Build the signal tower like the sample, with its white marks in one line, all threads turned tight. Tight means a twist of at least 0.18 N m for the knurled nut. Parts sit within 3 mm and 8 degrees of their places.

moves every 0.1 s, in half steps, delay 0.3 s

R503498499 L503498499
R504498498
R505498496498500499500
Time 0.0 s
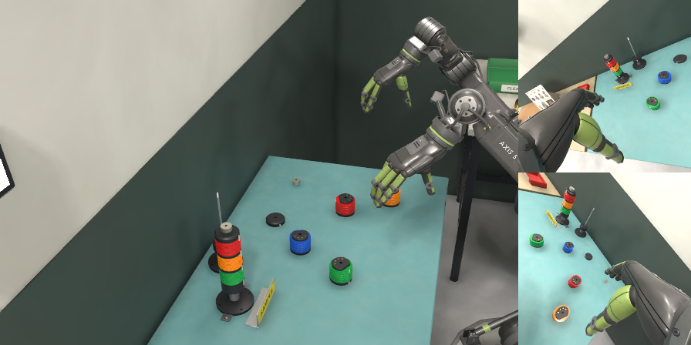C532 R581668598501600500400501492096t515488623i521606624m504606625r487607622l472604602e645662648 L566664487501600501600499508096t515512623i521394624m504394625r487393622l472396602e638657445

R505500491495500497500
R507504485490500496500
R509506482487500494500e503500502
R512506477484500492500e505500503
R515506472480500490500e503500502
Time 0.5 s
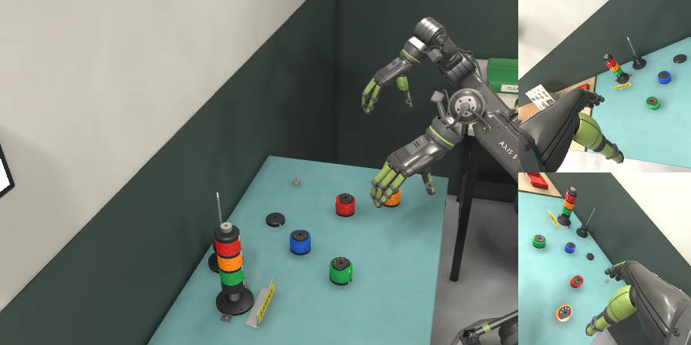C532 R582668596503600497400502492096t515488623i521606624m504606625r487607622l472604602e645662648 L566664487501600501600499508096t515512623i521394624m504394625r487393622l472396602e638657445

R517508468478502486500e502502504
R520506463473502483500e502504504
R524506458469502481500e504504505
R526504455466504479500e506504506
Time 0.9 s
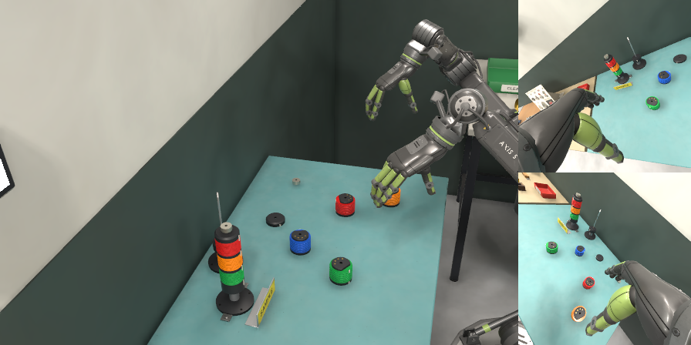C532 R584670591509598484401508492096t515488623i521606624m504606625r487607622l472604602e646662648 L566664487501600501600499508096t515512623i521394624m504394625r487393622l472396602e638657445

R528498454462506474500e505506508
R531494453460508470500e505506508
R532490452458510465500e505506508
R535482451456510461500e505508508
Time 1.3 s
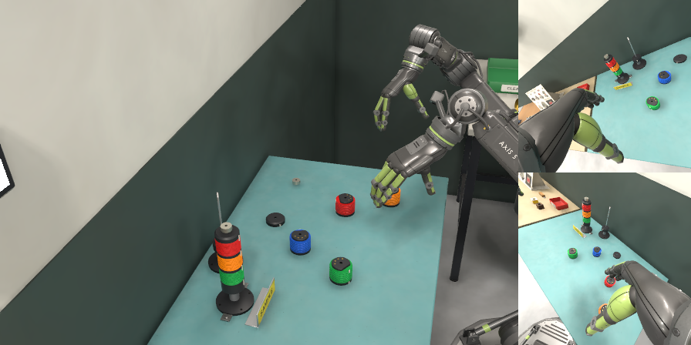C532 R590671579525587457403523491096t515488623i521606624m504606625r487607622l472604602e647663650 L566664487501600501600499508096t515512623i521394624m504394625r487393622l472396602e638657445

R535476451454512457500e506508509
R533468454451514451500e506508509
R530458460449516445500e506508509
R525450466451516439500e507508507
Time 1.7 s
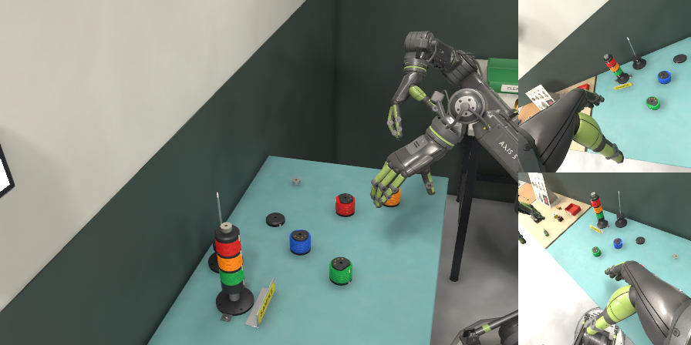C532 R597668569540563433411543488096t515488623i521606624m504606625r487607622l472604602e648664651 L566664487501600501600499508096t515512623i521394624m504394625r487393622l472396602e638657445

R520444472451516435500e507508507
R510438480450516429500e506510509
R499434490450516425500e507512511
R488434500451516420500e508510510
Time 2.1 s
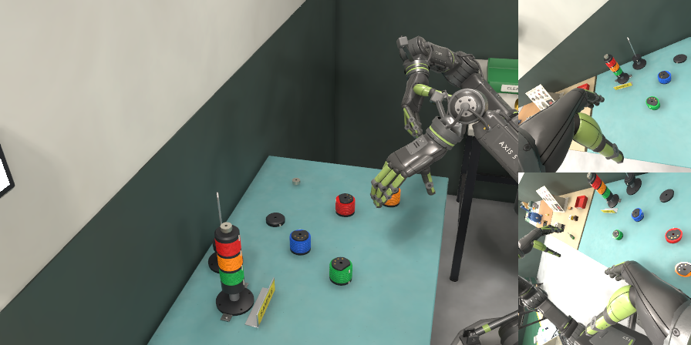C532 R603657560547514413434571476096t515488623i521606624m504606625r487607622l472604602e649666653 L566664487501600501600499508096t515512623i521394624m504394625r487393622l472396602e638657445

R479436508450514413500e508510510
R466440517451512408500e508512510
R454446528450510406500e508512510
R445456536448508405500e508512510
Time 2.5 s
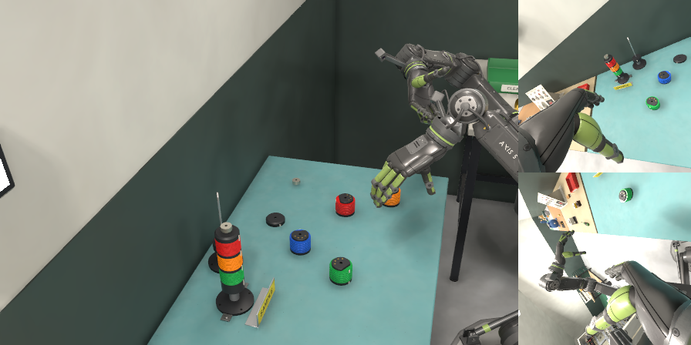C532 R600641559526457414477584451096t515488623i521606624m504606625r487607622l472604602e651668655 L566664487501600501600499508096t515512623i521394624m504394625r487393622l472396602e638657445

R435462544447506404500e508510510
R427464549446508405500e509508508
R424460551447514411500e510500504
R430454548453522424500e512492500
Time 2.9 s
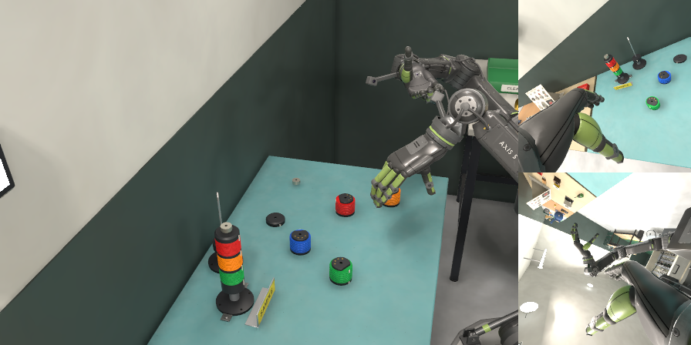C532 R587629566475426437526557422096t515488623i521606624m504606625r487607622l472604602e653670657 L566664487501600501600499508096t515512623i521394624m504394625r487393622l472396602e638657445

R443454542462528439500e511486497
R459458536470530449500e509484496
R473466533476528452500e510482495
R485478528480526452500
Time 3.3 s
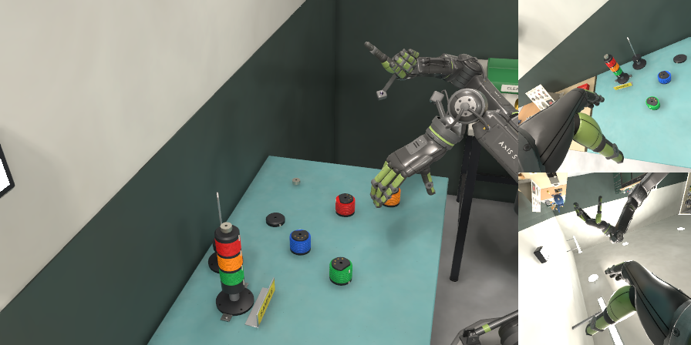C532 R568621579425440471534503406096t515488623i521606624m504606625r487607622l472604602e655670657 L566664487501600501600499508096t515512623i521394624m504394625r487393622l472396602e638657445

R494490525483522452500e512482496
R502500520486520451500e510482495
R508514517485516448500
R510528514483514445500
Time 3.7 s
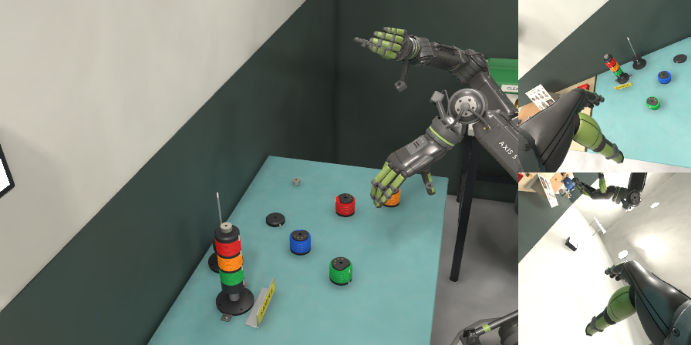C532 R561618587405470497511477403096t515488623i521606624m504606625r487607622l472604602e657666656 L566664487501600501600499508096t515512623i521394624m504394625r487393622l472396602e638657445

R510538511479516442500
R508548510475518438500e498482487
R507554511469520436500e491486488
R506560513464524436500e491484485
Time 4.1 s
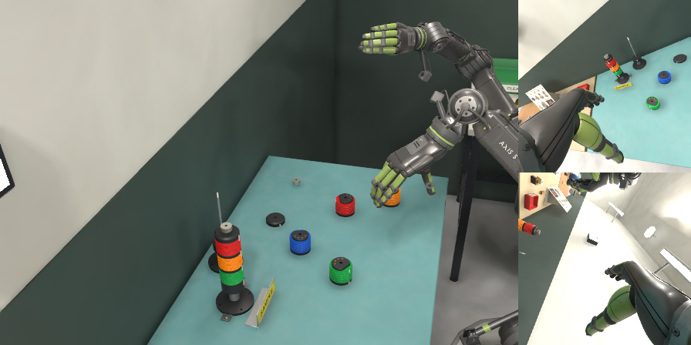C532 R562624592401511510487465407096t515488623i521606624m504606625r487607622l472604602e660662655 L566664487501600501600499508096t515512623i521394624m504394625r487393622l472396602e638657445

R507558511463528437500e490482482
R513554510464530440500e487482483
R518548509466532444500e487484483
R521542508469534451500e489486484
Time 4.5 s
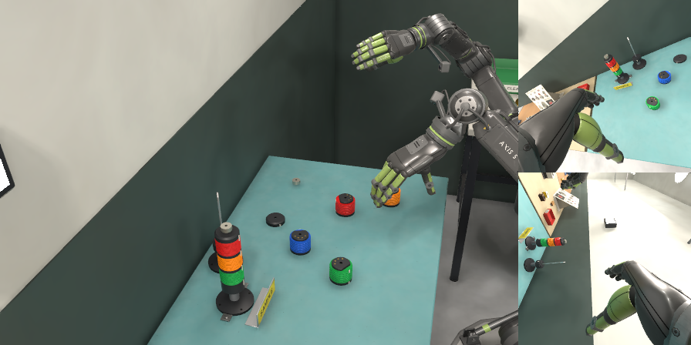C532 R564638595420558516454458422096t515488623i521606624m504606625r487607622l472604602e659658652 L566664487501600501600499508096t515512623i521394624m504394625r487393622l472396602e638657445

R523536505473534455500e489486484
R526528504476532459500e489486484
R527524502480530464500e490490486
R527522502482530468500e491490488
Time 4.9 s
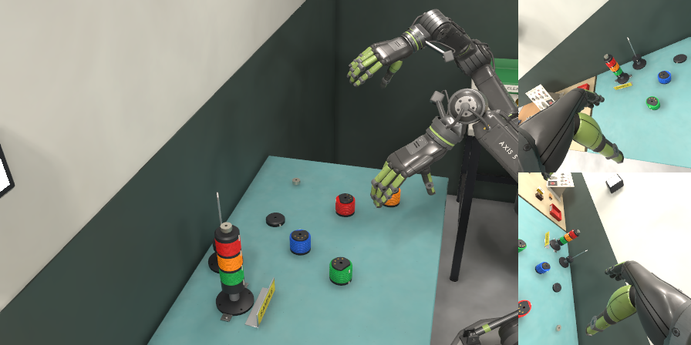C532 R569650597454588513422466447096t515488623i521606624m504606625r487607622l472604602e656655649 L566664487501600501600499508096t515512623i521394624m504394625r487393622l472396602e638657445

R525516501486528470500e491490488
R522512502490524475500e493492489
R521510501491520480500e495494490
R517508499492518483500e495496492
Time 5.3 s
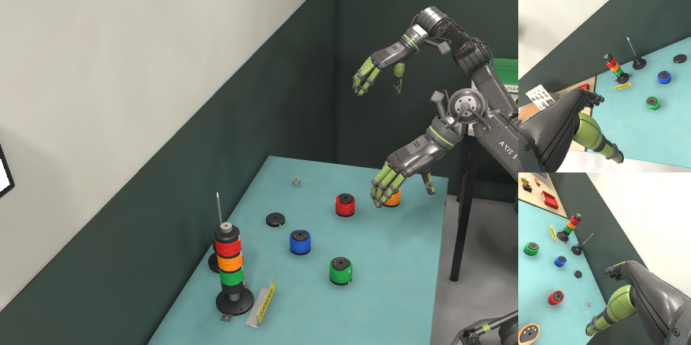C532 R575656597481598506406484472096t515488623i521606624m504606625r487607622l472604602e654653646 L566664487501600501600499508096t515512623i521394624m504394625r487393622l472396602e638657445

R514504500494516487500e495494492
R512502500497512489500e496496495
R509500501
R506500499499502497500
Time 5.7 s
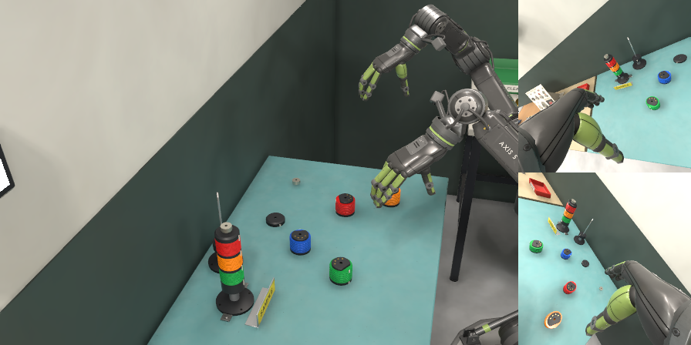C532 R579659598497600501401497487096t515488623i521606624m504606625r487607622l472604602e653652644 L566664487501600501600499508096t515512623i521394624m504394625r487393622l472396602e638657445

hold
hold
hold
hold
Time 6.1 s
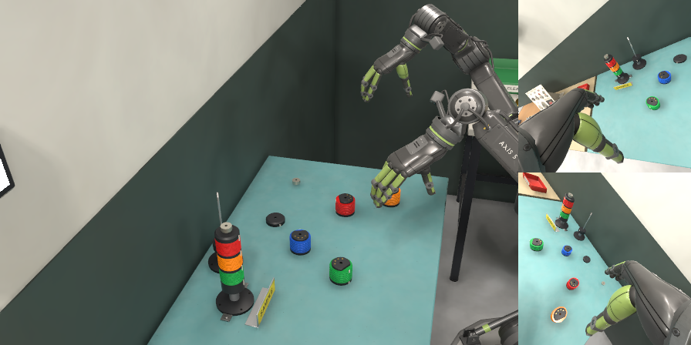C532 R581660598501600500400501492096t515488623i521606624m504606625r487607622l472604602e652651643 L566664487501600501600499508096t515512623i521394624m504394625r487393622l472396602e638657445

hold
R504494498
hold
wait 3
Li501500500r500505501
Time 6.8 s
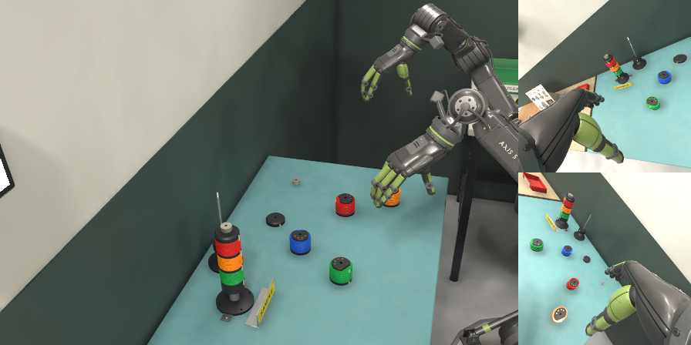C532 R581659598501600500400501492096t515488623i521606624m504606625r487607622l472604602e652651643 L566664487501600501600499508096t515512623i521394624m504394625r487393622l472396602e638657445

Lm501500500r500528499l501515506
Li502500500m502500500r501560478l505546502
Lr502560452l507564478
Lr503536447l506549454
Lr502509465l503521458
Ll500500478
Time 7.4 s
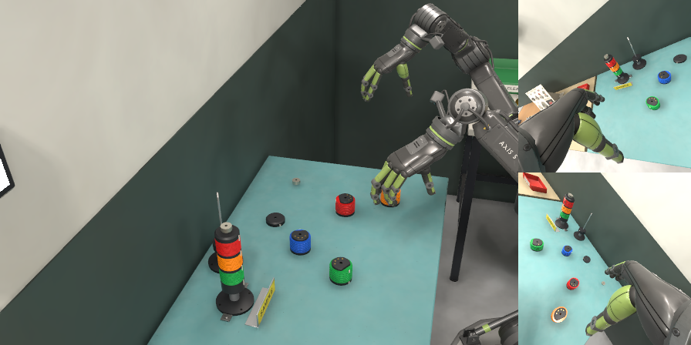C532 R581659598501600500400501492096t515488623i521606624m504606625r487607622l472604602e652651643 L566664487501600501600499508096t515512623i523395624m505394625r486439613l474427609e638657445

Ll500498493
L499498502502498501500t500496501i501506501m500505500r500500499l501499496
L489500510506496501500
L476510523513494501500t500496501m500505500
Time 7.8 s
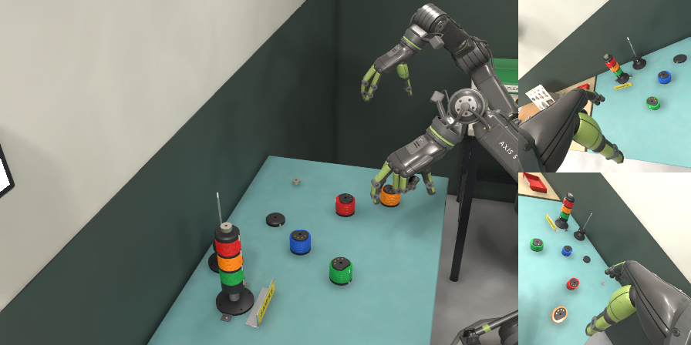C532 R581659598501600500400501492096t515488623i521606624m504606625r487607622l472604602e652651643 L566664487501600501600499508096t515512623i523394624m506394625r490460567l478461563e638657445

R503498499 L464528536518490502500t500495501i500502500m500501500
L458548542521486504500t500490502i499504501m500503501r500500498l500500499
L460568541520488505500t500498500i499500500m500502500r500500499l500501500
L464582536518490504500i500499500r500500501
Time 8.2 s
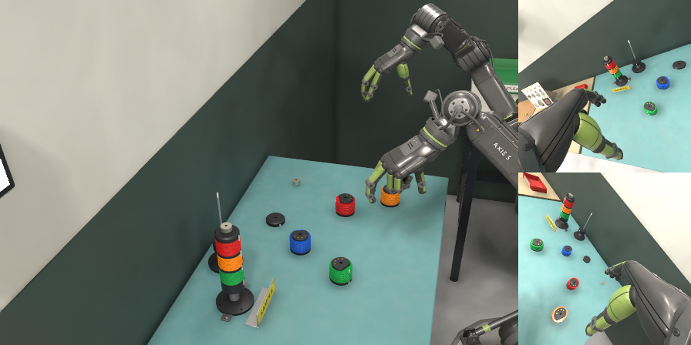C532 R581659598501600500400501492096t515488623i521606624m504606625r487607622l472604602e652651643 L562666491500600508599499512093t515508624i524401625m506399625r490460566l479461560e636658446

L467586531518490504500r500500501l500500501e481544488
L471588532516490505500e484542488
L472590530516490505500e482546491
L472590530516490505500e482546496
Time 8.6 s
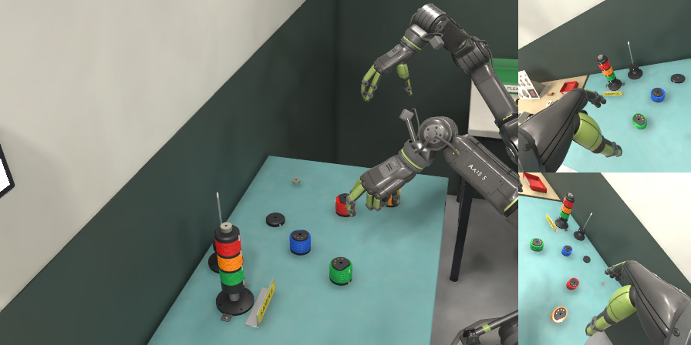C532 R581659598501600500400501492096t515488623i521606624m504606625r487607622l472604602e652651643 L553682500496598522598499521088t515504625i523401626m506401625r490460566l479461560e630666447

L472592527514492504500
L474588526511492505500
L476586523511492505500
L483572520511494505500
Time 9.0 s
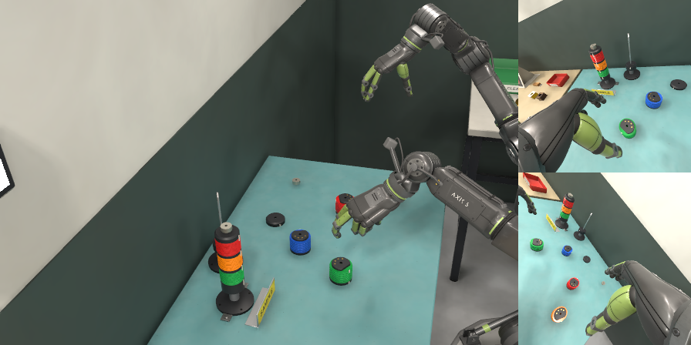C532 R581659598501600500400501492096t515488623i521606624m504606625r487607622l472604602e652651643 L546702508491594532596500528089t515505624i524401626m506401625r490460566l478461560e627676445

L487552513508496503500
L493530507503498502500
L499512502
hold
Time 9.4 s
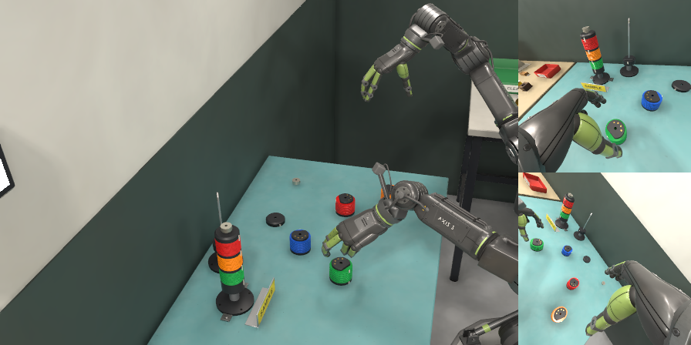C532 R581659598501600500400501492096t515488623i521606624m504606625r487607622l472604602e652651643 L541719513487591539594500533089t515505624i524401626m506401625r490460566l478461560e623686445

hold
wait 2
L504494498
hold
hold
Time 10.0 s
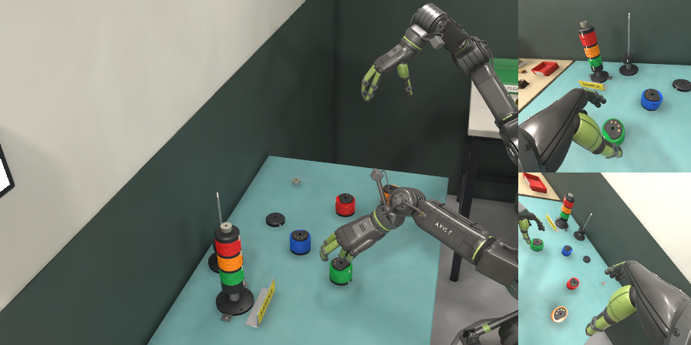C532 R581659598501600500400501492096t515488623i521606624m504606625r487607622l472604602e652651643 L540722513486591540594500533089t515505624i524401626m506401625r490460566l478461560e622689446

hold
L501512498t500495500i500505500m500505500
L498528499e498510499
L499546502t500495500m500505500e499516497
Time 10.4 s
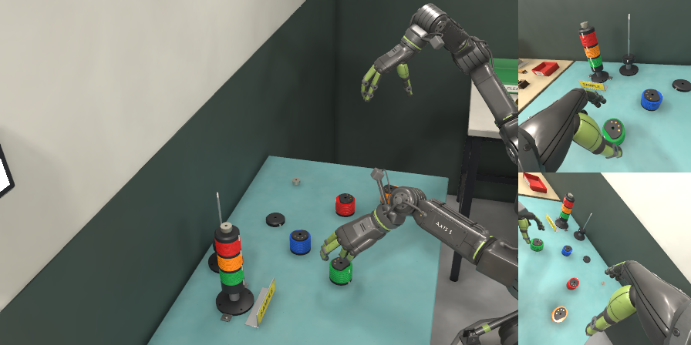C532 R581659598501600500400501492096t515488623i521606624m504606625r487607622l472604602e652651643 L540722513486591540594500533089t515505624i524401626m506401625r490460566l478461560e622689445

L498556503502500501500t500499500i500499500m501500500e494526501
L498556503t500492501i500503500m500504500r500500499l501500499e493528503
L500542504t500498500i500503500m500502500r500499500
L502530504t500492500m500504500r500500499
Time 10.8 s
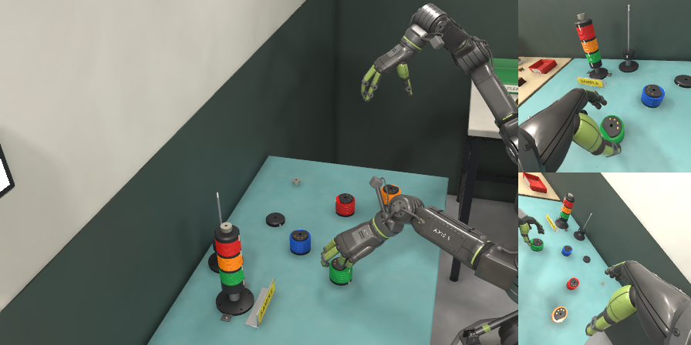C532 R581659598501600500400501492096t515488623i521606624m504606625r487607622l472604602e652651643 L540729514486591540594500533079t515500624i524406626m506406625r490460566l478461560e622691445

L502522501t500502500i500499500m500501500r500500501
L501510498i500500499m501500500
L501502498i500501500m500499500
Li500501500
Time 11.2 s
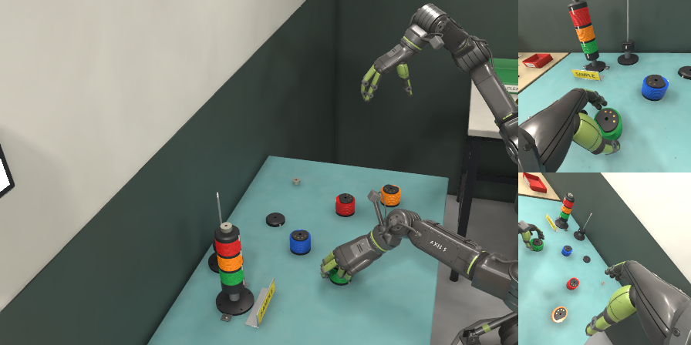C532 R581659598501600500400501492096t515488623i521606624m504606625r487607622l472604602e652651643 L539739515486590540594500534071t515494625i524408626m506409625r490460566l479461559e621696445

hold
Lt500497499i500505500m500505500
hold
Li500505500m500505500
Lt500495500i500505500m500505500
Lt500494500i500505500m500505500
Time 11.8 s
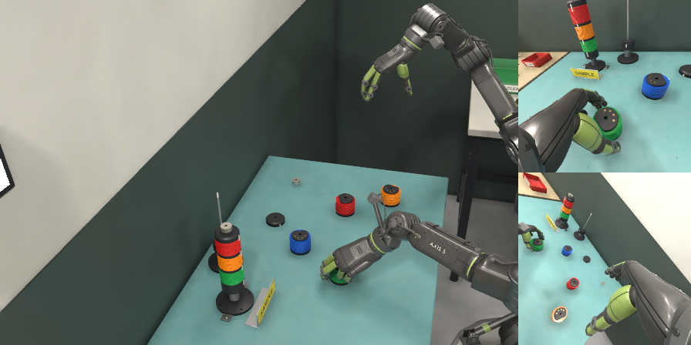C532 R581659598501600500400501492096t515488623i521606624m504606625r487607622l472604602e652651643 L539740515486590540594500534073t515497625i524409625m506409625r490460567l479461559e621697445

Lt500494500i500505500m500505500
Lt500495500i500505500m500505500
Lt500495500i500505500m500505500
Lt500495500i500505500m500505500
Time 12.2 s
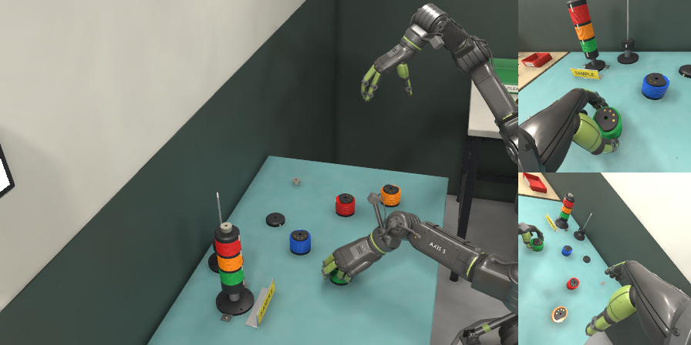C532 R581659598501600500400501492096t515488623i521606624m504606625r487607622l472604602e652651643 L539740515486590540594500534059t515491624i524417625m506417625r490460567l479461559e621697445

Li500502500m500502500r500500499
Lt501484498i499506499m500506498r500500497l500500498
Lt502473495i499511498m500511496
L503496499t502470494i499514498m500513496r500500497l500500497
L503480499t502470494i499515498m500515497r500500497
L502460497500498500500r500500497l501499498
L504436493500494500500r500500497l501499498
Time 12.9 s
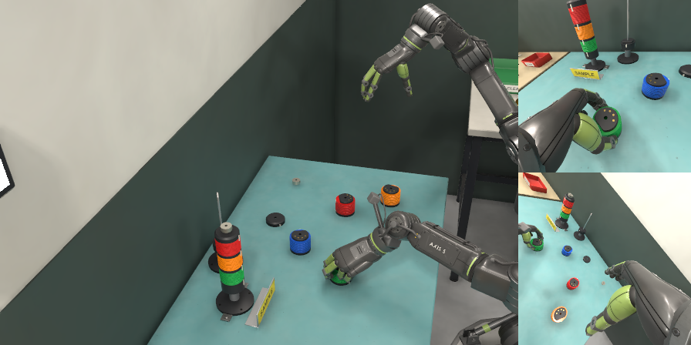C532 R581659598501600500400501492096t515488623i521606624m504606625r487607622l472604602e652651643 L539740515486590540594500534050t515486624i524421625m506421625r490460564l479461557e621697445

L507418488500488500500m499515496r500500497l501499498e505456503
L511420479500476500500e508452503
L512436470500466500500r500499497l500500498e508460503
L514454466500464500500e505470503
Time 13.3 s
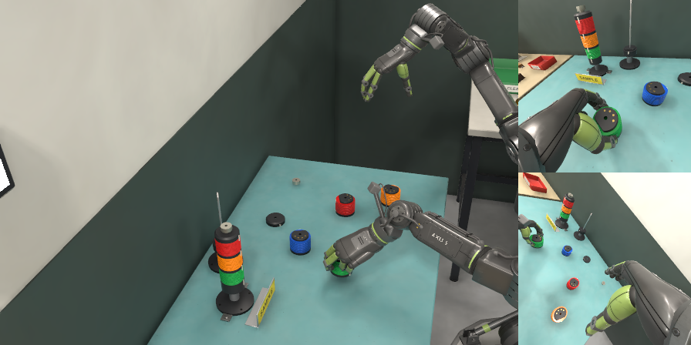C532 R581659598501600500400501492096t515488623i521606624m504606625r487607622l472604602e652651643 L540730514484590540593500537050t515486624i524422625m507421625r490460561l479460555e622693446

L514470466500464500500e505474503
L514486466500462500500r499499498l500499499
L513496468500462500500
L513504468500462500500
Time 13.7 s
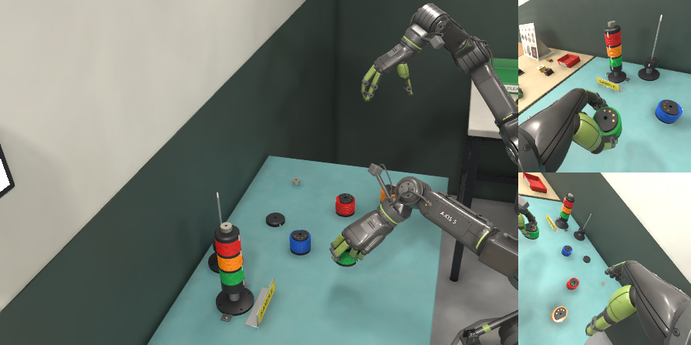C532 R581659598501600500400501492096t515488623i521606624m504606625r487607622l472604602e652651643 L542718508475591535582500558049t515486624i524422625m506422625r491459558l479460552e623684446

L514508466500462500500r500498499l500499499
L514510466500462500500
L511510467500462500500
L511510467500464500500
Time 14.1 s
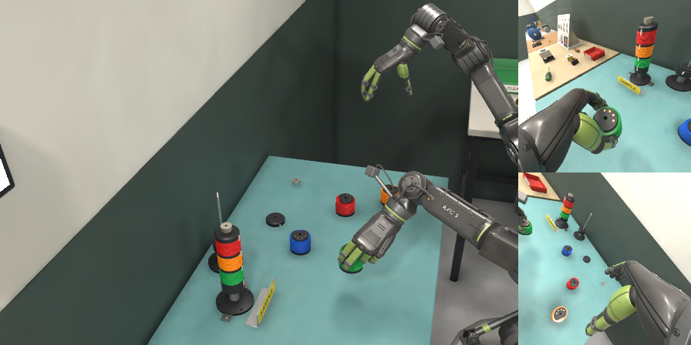C532 R581659598501600500400501492096t515488623i521606624m504606625r487607622l472604602e652651643 L544718500466590526561500579049t515486624i524422625m506422625r490459556l478459552e623682447

L513510468500464500500e495498511
L513510471500464500500e495498511
L512508472500468500500e494498513
L509506477500476500500e494504510
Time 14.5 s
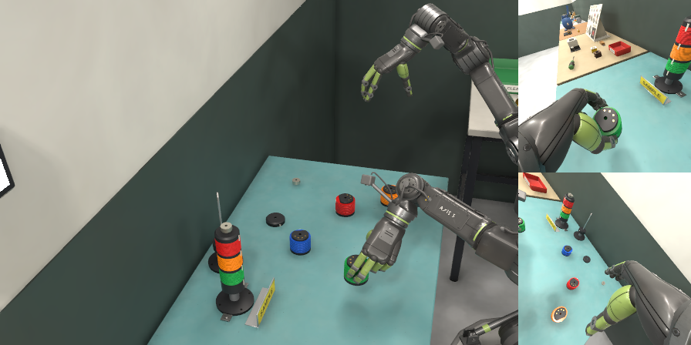C532 R581659598501600500400501492096t515488623i521606624m504606625r487607622l472604602e652651643 L546720493460590516537500593049t515486624i524422625m506422625r490457556l478458551e622683449

L505502484500484500500e496504507
L503500492500492500500
hold
hold
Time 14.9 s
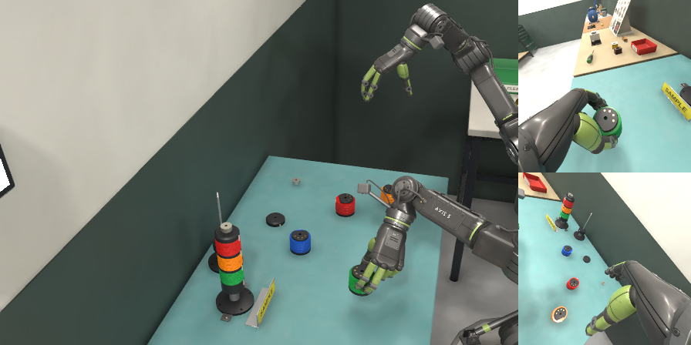C532 R581659598501600500400501492096t515488623i521606624m504606625r487607622l472604602e652651643 L548722487458590507516500599049t515486624i524422625m506422625r490457556l478458551e621683451

hold
R504494498 L503496499
R504486498e500488500 L503488499e500490500
R502474497e500476500 L503474499e500476500
R501464498e500466500 L502462497e500464500
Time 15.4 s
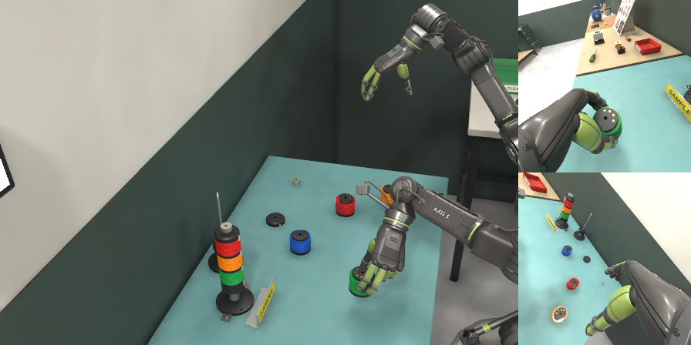C532 R581659598501600500400501492096t515488623i521606624m504606625r487607622l472604602e652651643 L548722487458590506514500599049t515486624i524422625m506422625r490457556l478458551e621683451

R503456499e499460497 L502456497e500460500
R504446498e499454494 L501446498e501456503
R504450498e498456496 L503450499e501456503
R504456498e498460499 L503456499e499458502
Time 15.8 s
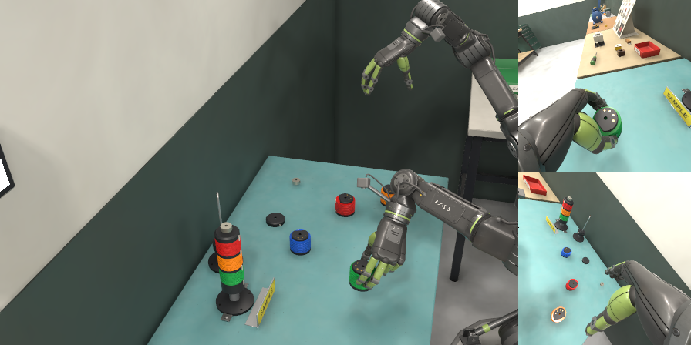C532 R581653598501600500400501492096t515488623i521606624m504606625r487607622l472604602e652646643 L548717487458590506514500599049t515486624i524422625m506422625r490457556l478458551e621678451

R503460499e498462499 L503460499e499462502
R501462498e498462499 L503460499e499464502
R501460498e498462499 L504458498e500462500
R503460499e500462500 L502460497e500462500
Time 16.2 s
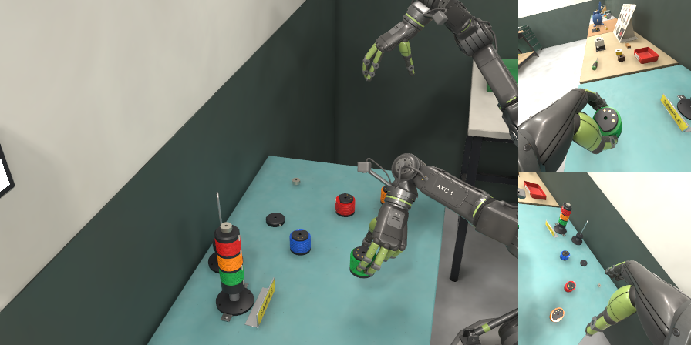C532 R581643598501600500400501492096t515488623i521606624m504606625r487607622l472604602e652637642 L548706487458590506514500599049t515486624i524422625m506422625r490457556l478458551e621668451

R504460498e500462500 L502462497e499464502
R504460498e498462499 L503460499e499464502
R504460498e497462501 L503460499e499462502
R503458499e498460499 L501458498e499460502
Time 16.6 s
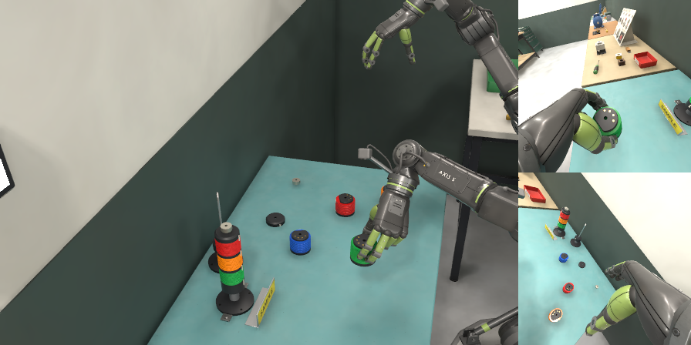C532 R581634598501600500400501492096t515488623i521606624m504606625r487607622l472604602e652626642 L548697487458590506514500599049t515486624i524422625m506422625r490457556l478458551e621658451

R503458499e498460499 L501460498e499460502
R502458497e498460499 L503458499e499462502
R502458497e498460499 L504458498e499462502
R504460498e498460499 L504458498e499460502
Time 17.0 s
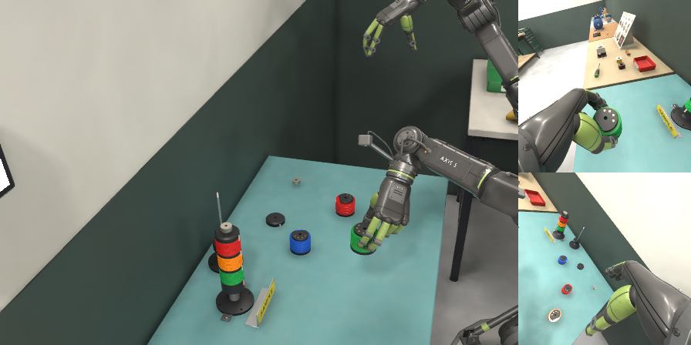C532 R581626598501600500400501492096t515488623i521606624m504606625r487607622l472604602e652620642 L547689487458590506514500599049t515486624i524422625m506422625r490457556l478458551e621652451

R504462498e499462502 L504462498e499462502
R503470499e500464504 L503470499e497466501
R503482499e500476504 L501482498e497478501
hold
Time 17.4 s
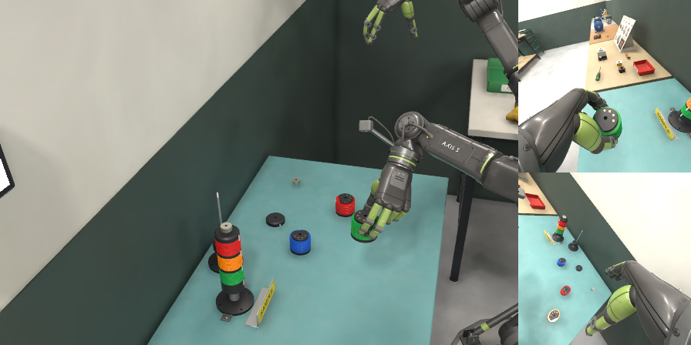C532 R581618598501600500400501492096t515488623i521606624m504606625r487607622l472604602e652611642 L548681487458590506514500599049t515486624i524422625m506422625r490457556l478458551e621643451

R504496498
hold
L504494498
hold
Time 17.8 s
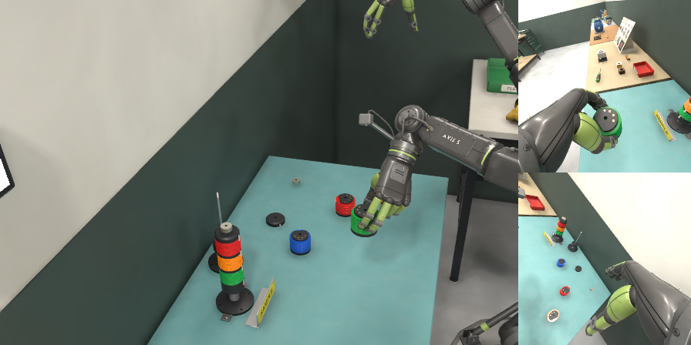C532 R581615598501600500400501492096t515488623i521606624m504606625r487607622l472604602e653606643 L547678487458590506514500599049t515486624i524422625m506422625r490457556l478458551e621638451

B501501498
B506505492
B514512482
B523520472
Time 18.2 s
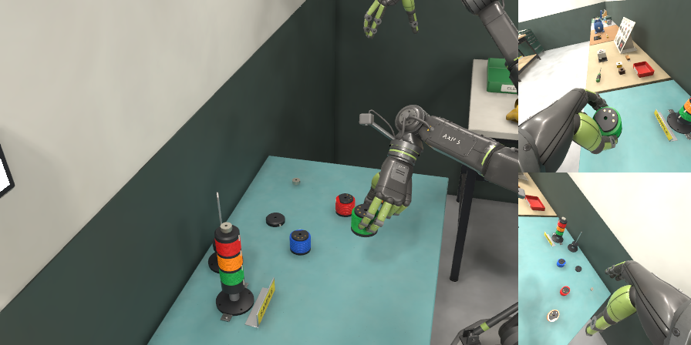C532 R581615598501600500400501492096t515488623i521606624m504606625r487607622l472604602e653606643 L548678487458590506514500599049t515486624i524422625m506422625r490457556l478458551e621638451

B531527462
B539532454
B544536447
B548538443
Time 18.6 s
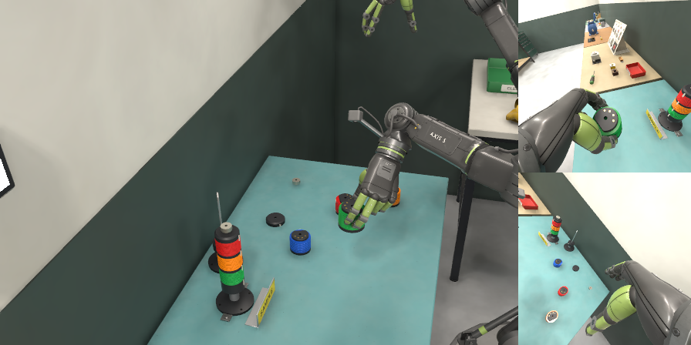C532 R580614599501600500400501498096t515488623i521606624m504606625r487607622l472604602e653606640 L539677490458590508520500598049t515486624i524422625m506422625r490457556l478458551e612638450

B550540439
B552541438
B551540438
B549539440
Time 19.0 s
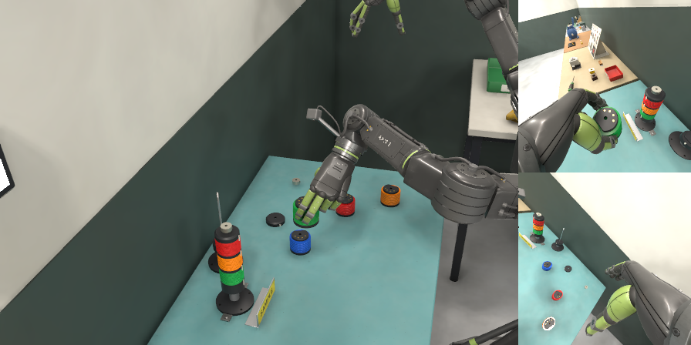C532 R571614599501600500401501514096t515488623i521606624m504606625r487607622l472604602e651606629 L513678499460590515536500593049t515486624i524422625m506422625r490457556l478458551e582638448

B546537445
B541533451
B534528458
B526522467
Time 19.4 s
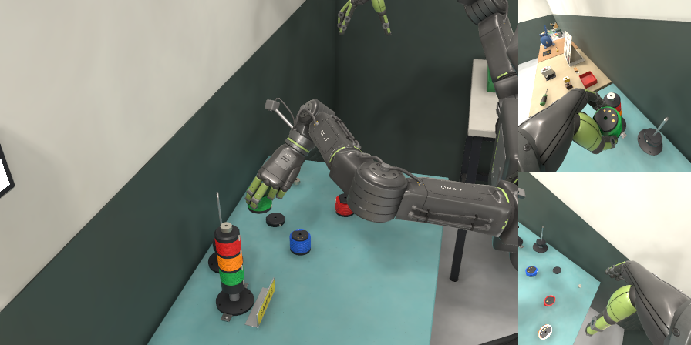C532 R564615603501600500406501533096t515488623i521606624m504606625r487607622l472604602e648606618 L488678515464591523553500585049t515486624i524422625m506422625r490457556l478458551e546638452

B518516477
B510509487
hold
hold
